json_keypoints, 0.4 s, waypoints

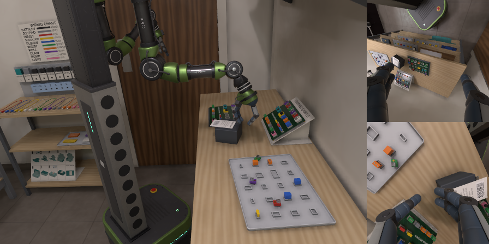R 330 -518 140, -1 8 -100, -21 97 8, 25, tips 0 -22 145, 12 21 147, -12 20 146. L 441 190 360, 0 -48 -88, 68 64 -36, 126, tips 0 75 145, 12 -74 147, -12 -74 147. Base. Camera -517 -1174 679, 54 71 -44, 76 -64 -10
{"right": {"points": [331.4, -527.8, 259.8, 334.7, -539.8, 138.3, 325.1, -495.7, 142.2], "thumb": [0.0, -21.8, 145.2], "index": [11.5, 20.7, 146.5], "middle": [-11.5, 20.5, 146.4]}, "left": {"points": [441.3, 247.6, 465.4, 490.4, 237.0, 334.1, 391.4, 142.9, 386.1], "thumb": [0.0, 75.2, 145.4], "index": [11.5, -74.1, 146.5], "middle": [-11.5, -74.1, 146.5]}, "base": [0.0, 0.0, 0.000]}

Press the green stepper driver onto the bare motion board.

{"right": {"points": [276.2, -641.7, 281.3, 276.0, -651.5, 159.6, 276.3, -606.6, 164.3], "thumb": [0.0, -21.6, 145.3], "index": [11.5, 20.6, 146.6], "middle": [-11.5, 20.8, 146.5]}, "left": {"points": [441.4, 246.6, 465.5, 490.4, 236.3, 334.2, 391.5, 142.1, 386.0]}, "base": [-0.2, -0.1, 0.000]}
